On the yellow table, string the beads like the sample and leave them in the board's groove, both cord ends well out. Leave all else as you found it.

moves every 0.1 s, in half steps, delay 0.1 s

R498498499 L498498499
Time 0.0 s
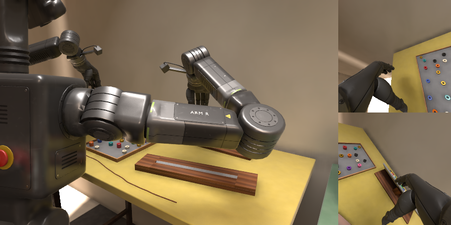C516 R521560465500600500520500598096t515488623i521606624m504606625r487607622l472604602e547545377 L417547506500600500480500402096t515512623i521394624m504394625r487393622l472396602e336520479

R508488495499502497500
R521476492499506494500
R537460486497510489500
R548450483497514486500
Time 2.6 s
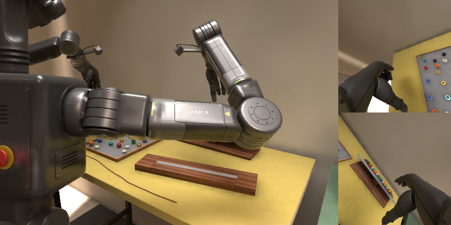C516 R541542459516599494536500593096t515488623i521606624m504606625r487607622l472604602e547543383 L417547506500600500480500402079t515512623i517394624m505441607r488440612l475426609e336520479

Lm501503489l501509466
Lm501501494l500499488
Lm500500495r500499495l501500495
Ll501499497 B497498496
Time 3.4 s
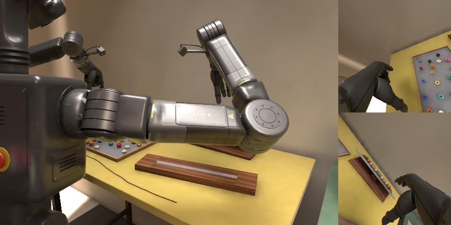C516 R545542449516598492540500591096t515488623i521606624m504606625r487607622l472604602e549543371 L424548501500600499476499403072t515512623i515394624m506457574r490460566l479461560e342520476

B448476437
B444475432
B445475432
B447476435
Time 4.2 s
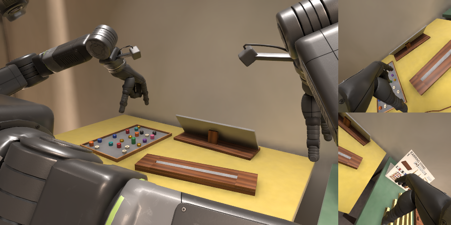C516 R568542346512599488570500571096t515488623i521606624m504606625r487607622l472604602e544543275 L473547438500600500443500418072t515512623i515394624m506457574r490460566l478461560e387520447

hold
hold
hold
hold
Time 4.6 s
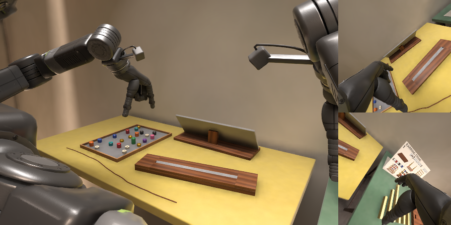C516 R568542336512599488573500568096t515488623i521606624m504606625r487607622l472604602e541543265 L477547432500600500440500420072t515512623i515394624m506457574r490460566l478461560e391520443

hold
hold
hold
hold
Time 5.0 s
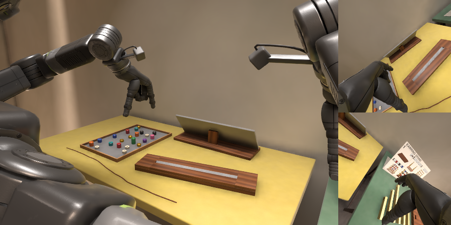C516 R568542336512599488573500568096t515488623i521606624m504606625r487607622l472604602e541543264 L477547431500600500440500420072t515512623i515394624m506457574r490460566l478461560e392520443

hold
R497496501
hold
R496500502502498501500 L497500505502502501500t500496501i500503501
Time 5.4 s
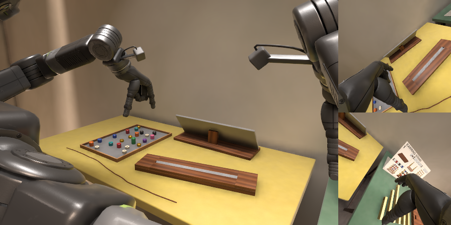C516 R568542336512599487573500568096t515488623i521606624m504606625r487607622l472604602e541543265 L477547432500600500440500420072t515512623i515394624m506457574r490460566l478461560e392520443

R492508516507492504500 L500508523505508503500t500491502i500509502
R486516529512484510500 L501516543511514505500t500488501i500511501
R483522542518478513500 L502524560515518507500t500487500i500512500
R481524549521474516500 L503526570518520509500t500490500i500511500
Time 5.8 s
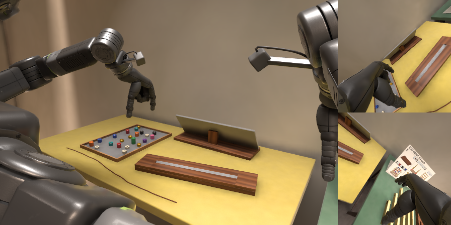C516 R567544340508599494568499573096t515488623i521606624m504606625r487607622l472604602e541543264 L478549438497600505435502424055t515501625i515406625m506457574r490460566l478461560e391521443

R478528557524470518500 L504532580520524510500t500490500i500512500
R477534563528468520500 L504536588524526510500t500488500i500513500
R477536566529466521500 L504536592524528510500t500489500i500512500e481518504
R477536566528466520500 L505536593524528510500t500490500i500505500e483516504
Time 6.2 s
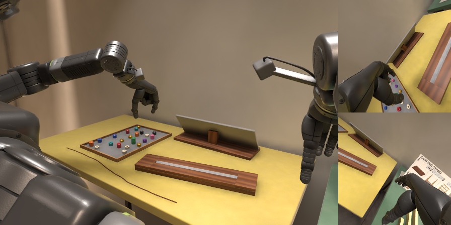C516 R562551352495599511552493585096t515488623i521606624m504606625r487607622l472604602e540547262 L479556454492598520423506437033t515487625i515422625m506457574r490460566l478461560e387526444

R478536564528466520500 L504536595524528510500t500497500i500502500e486516503
R477538566528466520500 L504538592524528510500t500491498i501513498m500500498r500500499l500500499
R479536567529466521500 L504538592524530510500t500499500i500503500m500499500r500499500l501500500
R478534564528468520500 L504538592523528512500t500492499i500507499m500500499
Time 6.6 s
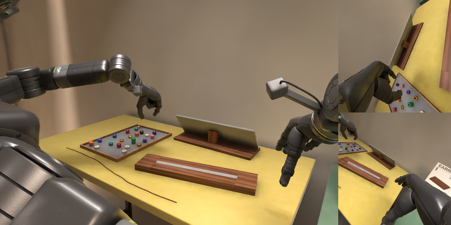C516 R558558366477594526532482593096t515488623i521606624m504606625r487607622l472604602e540557267 L480564474489592537411508454018t515478624i516432625m506457573r490460565l478461559e385529445

R480532558524472518500 L504538592524528510500t500501501i499495501m500500501r500500501
R481530552521474516500 L503538589524528510500t500502500
R483524546519476514500 L502538591524528510500
R487518536514482511500 L501538588524528510500i500499500
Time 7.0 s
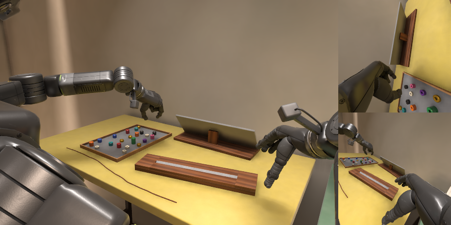C516 R554565378460585534516470594096t515488623i521606624m504606625r487607622l472604602e539569278 L481572493491584553404506473020t515478624i515428626m506457574r490460566l479461560e385534445

R492510521508490505500 L502538579521526511500
L501540567518522509500e523516498
L501542550513516506500
L499542535510512504500
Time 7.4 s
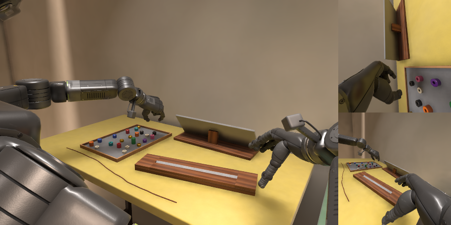C516 R552567382454581536511465593096t515488623i521606624m504606625r487607622l472604602e538573284 L482580509494576565400501490022t515479624i515428626m506456574r490460566l479461560e389538445

L499540521506506501500
L498538511504504500500
L498534503
L497524501
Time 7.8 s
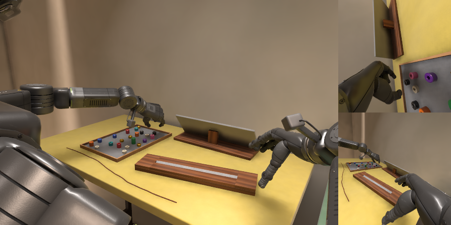C516 R552567382454581536511465593096t515488623i521606624m504606625r487607622l472604602e538573284 L482588513496573568400500495022t515479624i515428626m506456574r490460566l479461560e391542444

L498512499
hold
L498498499
hold
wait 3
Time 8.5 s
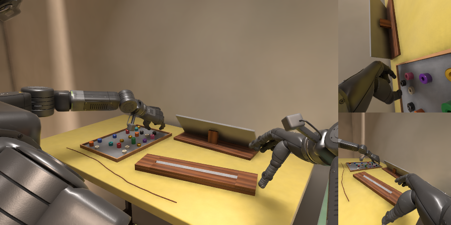C516 R552567382454581536511465593096t515488623i521606624m504606625r487607622l472604602e538573284 L482591513496573568400500495022t515479624i515428626m506456574r490460566l479461560e392544444

L497496498
L495494497
hold
hold
hold
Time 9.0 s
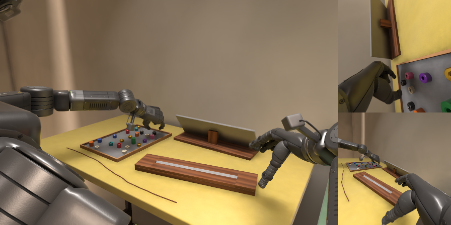C516 R552567382454581536511465593096t515488623i521606624m504606625r487607622l472604602e538573284 L482590513496573568400500495022t515479624i515428626m506456574r490460566l479461560e391544444

L495508497t500496500i500504500
L493518496t500495500i500505500
L493522496i500505500
L497518498t500496500i500506500
Lt500497500i500506500
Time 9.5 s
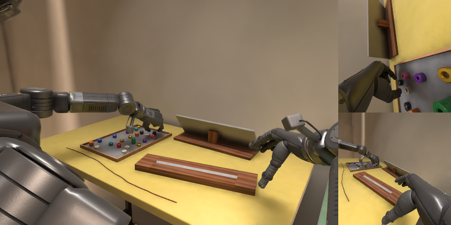C516 R552567382454581536511465593096t515488623i521606624m504606625r487607622l472604602e538573284 L481593513496573568400500495015t515474624i515432626m506457574r490460566l479461560e391545444

Lt500497500i500506500
Lt499497500i500506500
L497498498t500496500i501506500
Lt500496500i501506500
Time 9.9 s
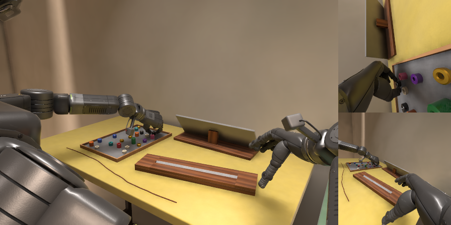C516 R552567382454581536511465593096t515488623i521606624m504606625r487607622l472604602e538573284 L481595513496573568400500495008t515471624i515439626m506456574r490460566l479461560e391546444

L497496498t500498499i500504498r500500499
L498482499i500504498m500500498r500500498l500500498
L499464497m500500497r500500497
L501446487497496498500l500500498
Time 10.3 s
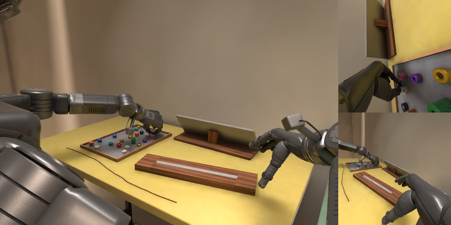C516 R552567382454581536511465593096t515488623i521606624m504606625r487607622l472604602e538573284 L481594512496573568400500495007t515471624i516442625m506456574r490460565l479461559e391546444

L506440471490492494500e496468502
L520450446481486486500
L535470422472480480500
L550486402464474475500
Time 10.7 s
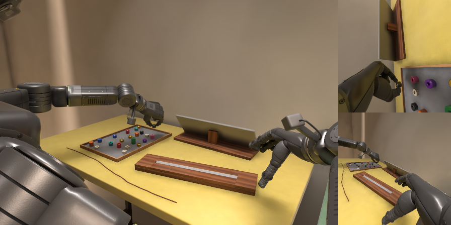C516 R552567382454581536511465593096t515488623i521606624m504606625r487607622l472604602e538573284 L483584507497577563401504490007t515472624i516442625m506456571r490460563l479461557e389540444

L562492390459470472500
L569494387457468471500e541510491
L570494388457466471500e548510488
L572496389455466470500e552514485
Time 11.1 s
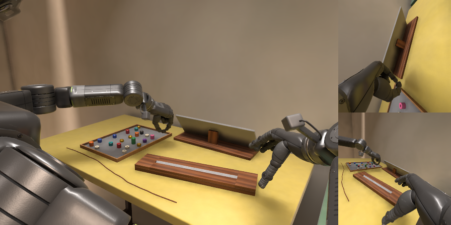C516 R552567382454581536511465593096t515488623i521606624m504606625r487607622l472604602e538573284 L495583486502591541407516468007t515472624i516442625m506456571r490460563l479461557e394542443

L572498389455468470500
L572496389455468470500
L571498391455468470500
L571498391455466470500t501497500i500502500m500500499r500499499l500500499e559530471
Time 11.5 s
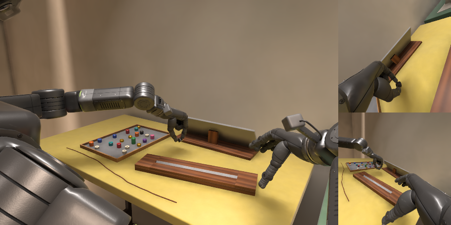C516 R552567382454581536511465593096t515488623i521606624m504606625r487607622l472604602e538573284 L511583463516598513421521443007t515472624i516442625m506456571r490460563l479461557e404546440

L571500391455466470500e559530466
L571500391455468470500e559534462
L571504391457468471500e561542456
L570512393459468472500e561546448
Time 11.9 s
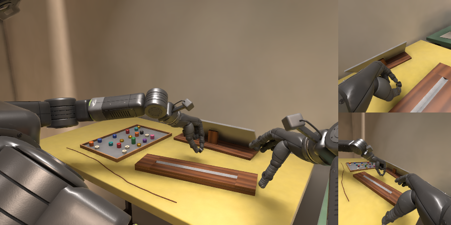C516 R552567382454581536511465593096t515488623i521606624m504606625r487607622l472604602e538573284 L526583440535593490440514421007t515471624i516442626m506456571r491459562l479461556e415552434

L566518399463472472500e558546445
L553522420472478477500e545540451
L538522443479484484500
L519516470488490493500
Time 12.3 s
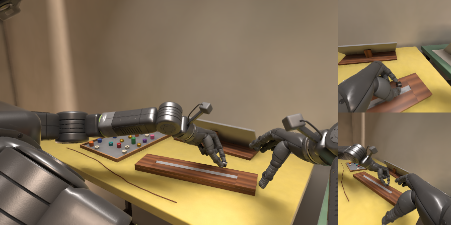C516 R553567382454581536511465593096t515488623i521606624m504606625r487607622l472604602e538573284 L540586420554581476458502409007t515471624i516442626m506456571r491459562l479461556e426561424

L507506485495496497500
L499500497
hold
hold
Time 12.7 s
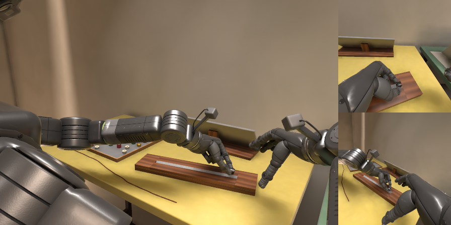C516 R552567382454581536511465593096t515488623i521606624m504606625r487607622l472604602e538573284 L544588416558577474462498407007t515471624i516442626m506456571r491459562l479461556e429564421

L499504497
L500510496e503494499
L503512495e507488500
L507506497e510484499
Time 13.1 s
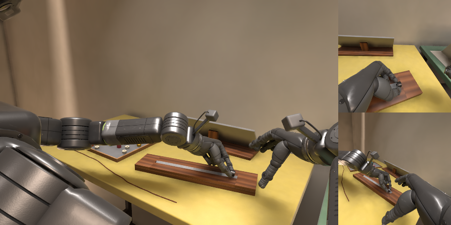C516 R552567382454581536511465593096t515488623i521606624m504606625r487607622l472604602e538573284 L544590415558577474462498408007t515471624i516442626m506456571r491459562l479461556e429564420

L508502495e511484497
L505500496e508486498
Le506490499
hold
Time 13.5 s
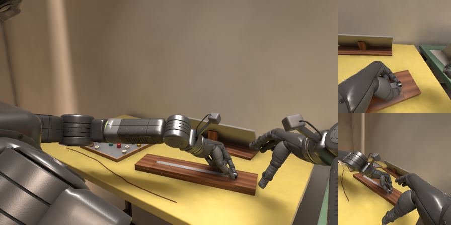C516 R552567382454581536511465593096t515488623i521606624m504606625r487607622l472604602e538573284 L546591415558577474462498408007t515471624i516442626m506456571r491459562l479461556e430561421

hold
hold
L498498503
L500498504e502488501
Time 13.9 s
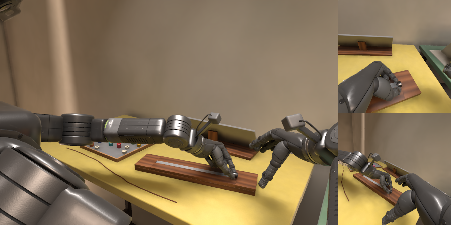C516 R552567382454581536511465593096t515488623i521606624m504606625r487607622l472604602e538573284 L546591415558577475462498408007t515471624i516442626m506456571r491459562l479461556e430560421

L500496504
hold
hold
hold
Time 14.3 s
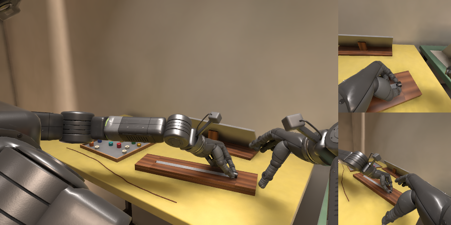C516 R552567382454581536511465593096t515488623i521606624m504606625r487607622l472604602e538573284 L546591415558577474462498408007t515471624i516442626m506456571r491459562l479461556e431558421

L498496499501500503500i500502499
L498496499503500507500t500499500i500501500e511480497
Lt500501500i500499500e510480499
Lt500501500i500499500
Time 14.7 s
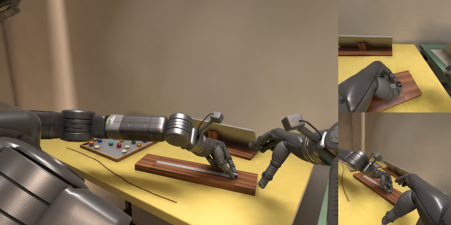C516 R552567382454581536511465593096t515488623i521606624m504606625r487607622l472604602e538573284 L546591415556579475462498408008t515471625i516441626m506456571r491459562l479461556e431557421

Lt500502500i500498500
Lt500503500i499497500
L497486501t500506500i499493500m500500501r500500501l500500501
L496474500t500509500i499487500m500500502r500500502l500500502
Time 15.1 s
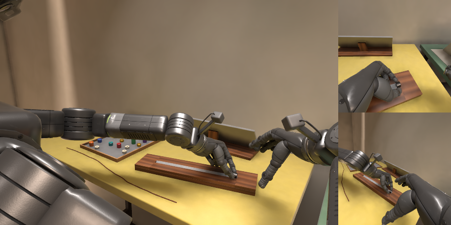C516 R552567382454581536511465593096t515488623i521606624m504606625r487607622l472604602e538573284 L546591415556579475462498408012t515474625i515439626m506456571r491459562l479461556e432556421

L489462507504502505500t500506500i500490500m500500502
L478458517507502511500t500501500m500500502r500500502l500500502
L459464536512504522500t500498500
L440478550519504531500m500500501
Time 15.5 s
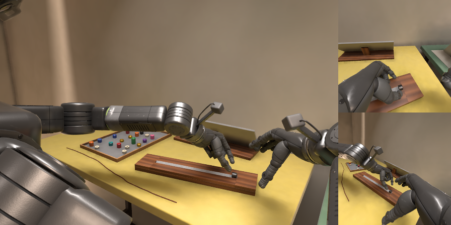C516 R552567382454581536511465593096t515488623i521606624m504606625r487607622l472604602e538573284 L543584418551583478461499408023t515480625i515428626m506456573r491459565l479461559e431552423

L424488565524506541500e476452527
L414492573528508546500r499501501e474448526
L409494577529508549500e475452525
L410496576527508550500e479460518
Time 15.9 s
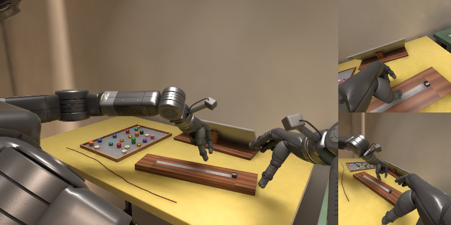C516 R552567382454581536511465593096t515488623i521606624m504606625r487607622l472604602e538573284 L527583432525596491457503410022t515479625i515428626m506456574r490460566l478461559e426543428

L409498577527508550500e480464516
L409496577530508550500
L407498576530508550500
L409500577530508550500
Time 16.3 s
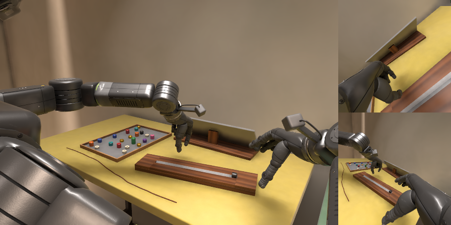C516 R552567382454581536511465593096t515488623i521606624m504606625r487607622l472604602e538573284 L508583448492599510451505413022t515479625i515428626m506456574r490460566l478461559e421536432

L409502577529506549500e479478511
L409502577529506549500e479478511
L406504578530508550500e478482512
L408508575529508549500e478492512
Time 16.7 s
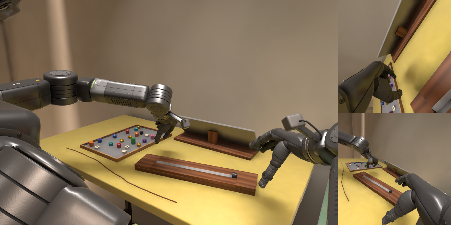C516 R552567382454581536511465593096t515488623i521606624m504606625r487607622l472604602e538573284 L489583464460587530445504417022t515479625i515428626m506456574r490460566l478461559e416531435

L417518568526506545500e479502511
L427526560523506538500e483508508
L445534543515504528500
L464532527510502518500
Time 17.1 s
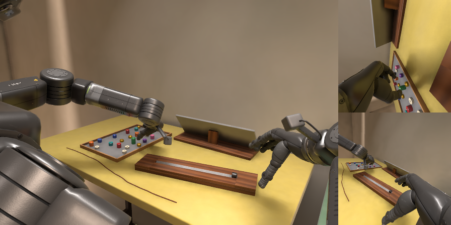C516 R552567382454581536511465593096t515488623i521606624m504606625r487607622l472604602e538573284 L473587478440565546440501420022t515479625i515428626m506456574r490460566l478461559e411531438

L483522513
L493512503
hold
hold
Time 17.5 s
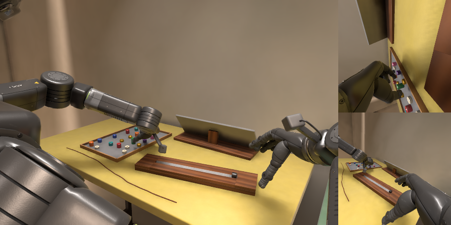C516 R552567382454581536511465593096t515488623i521606624m504606625r487607622l472604602e538573284 L469591480436561548440500420022t515479625i515428626m506456574r490460566l478461559e411533438

hold
L498512499t500496500i500505500
L497526498502500501500t500494500i500508500
L497530498t500494500
L496520500t500495500i500508500
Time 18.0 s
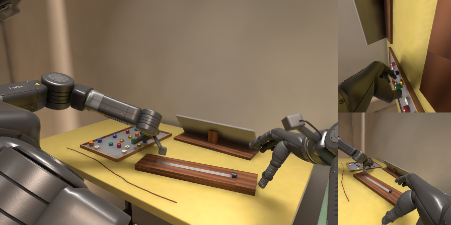C516 R552567382454581536511465593096t515488623i521606624m504606625r487607622l472604602e538573284 L469593480436560548440500420016t515476625i515432626m506456574r490460566l478461559e411535438

L497508501t500495500i501508500
Lt500495500i501508500
Lt500495499i501508499
Lt500497499i501506498r500500499
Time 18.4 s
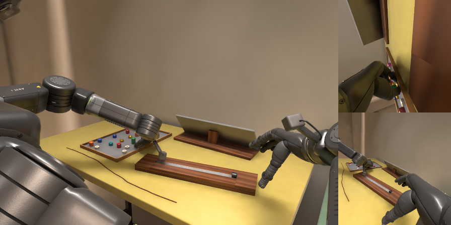C516 R552567382454581536511465593096t515488623i521606624m504606625r487607622l472604602e538573284 L469596480436560548440500420007t515470625i516440627m506456574r490460566l478461559e412537438

Lm500500498r500499498l501500499
L498496499i500504498l501500498
L498482499m500500497r500499498
L499462497499500497500
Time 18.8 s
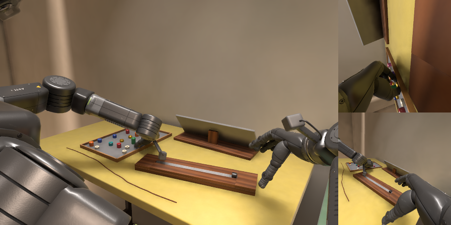C516 R552567382454581536511465593096t515488623i521606624m504606625r487607622l472604602e538573284 L469596480436560548440500420007t515471625i516442626m506456572r490460565l479461558e412537438

L505440492497500493500e494464501
L516432482493498489500
L538444462486496477500
L558468445479494466500
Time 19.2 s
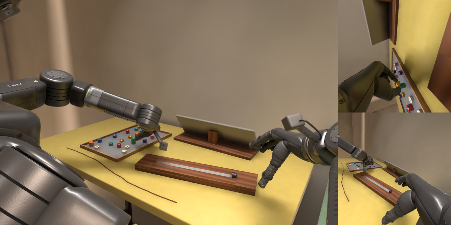C516 R552567382454581536511465593096t515488623i521606624m504606625r487607622l472604602e538573284 L471587479438563547440501420007t515471625i516442626m507456571r490459564l479461557e410531438

L575482429474494455500
L584490423470492450500e524508489
L587492418467492446500e526510488
L588492416469492445500e524516489
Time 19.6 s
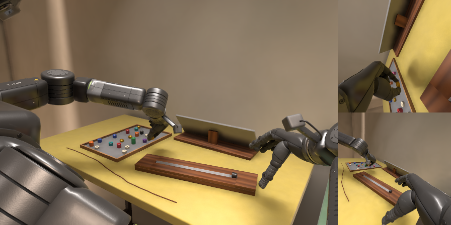C516 R553567382454581536511465593096t515488623i521606624m504606625r487607622l472604602e538573284 L484583468454582535444503417007t515471625i516442626m507456571r490459564l479461557e414531436

L588494416469492445500e521524489
L585496417469492445500e521530489
L588498416466492445500e522536488
L588496416467492444500e521540485
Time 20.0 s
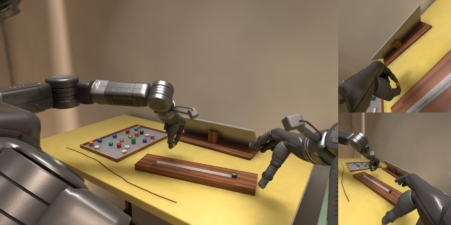C516 R552567382454581536511465593096t515488623i521606624m504606625r487607622l472604602e538573284 L505583448491599510451504413007t515471625i516442626m507456571r490459564l479461557e418535434

L588500416469490445500e522546483
L586504415469490445500e524550480
L584518418469492448500e528560475
L580524425471494451500e527562468
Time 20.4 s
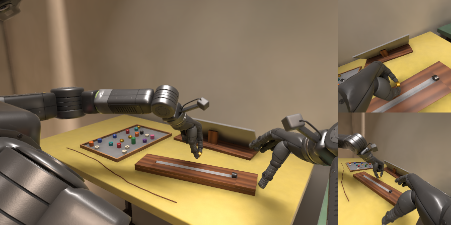C516 R552567382454581536511465593096t515488623i521606624m504606625r487607622l472604602e538573284 L525583430528595489458502409007t515471625i516442626m507456571r490459564l479461557e423543431

L564532439478494463500e526558467
L547532456485496474500e521546471
L525524478492498486500
L511510490
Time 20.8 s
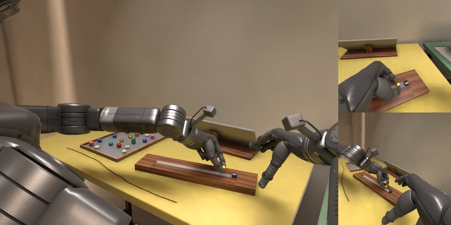C516 R552567382454581536511465593096t515488623i521606624m504606625r487607622l472604602e538573284 L540589417552582476461498408007t515471625i516442626m507456571r490459564l479461557e428554425

L505504496
L508502495
L508502495
L504498498
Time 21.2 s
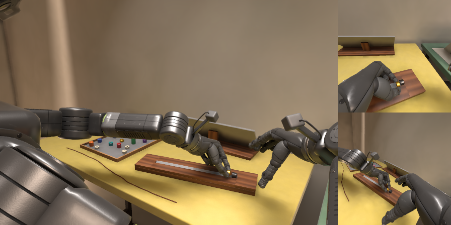C516 R552567382454581536511465593096t515488623i521606624m504606625r487607622l472604602e538573284 L543591416555580475462498408007t515471625i516442626m507456571r490459564l479461557e429556423

L500498500
hold
hold
L497496501
L498496503
